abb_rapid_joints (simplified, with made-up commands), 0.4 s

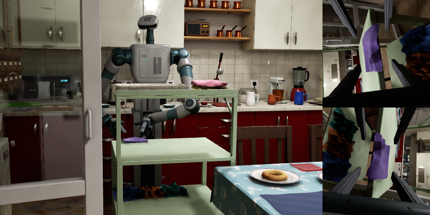R joints -33 26 -8 114 -129 10 -117, 414 -237 809, 85 38 -36, 40 -1 92, 93. L joints 39 6 -122 100 -38 -92 24, 413 -120 807, 88 -34 -34, -36 0 -93, 92. Torso joints 839. Base. Camera 2793 -467 1301, -97 20 -12, 20 98 1
T_ROB_R: MoveAbsJ [-33.2,26.2,-8.4,114.4,-128.5,9.7,-116.6], v10, fine, tool0;
T_ROB_R: g_MoveTo 92.5;
T_ROB_L: MoveAbsJ [38.9,5.6,-122.4,100.2,-38.3,-92.3,24.2], v10, fine, tool0;
T_ROB_L: g_MoveTo 92.3;
Set_torso [839.3];
Set_base [0.0,0.0,0.0];

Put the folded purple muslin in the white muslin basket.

T_ROB_R: MoveAbsJ [-29.8,33.9,-20.9,107.5,-127.9,-12.1,-117.0], v150, fine, tool0;
T_ROB_L: MoveAbsJ [35.3,4.7,-122.7,93.6,-47.8,-93.4,23.9], v80, fine, tool0;
Set_base [0.0,0.1,0.0];
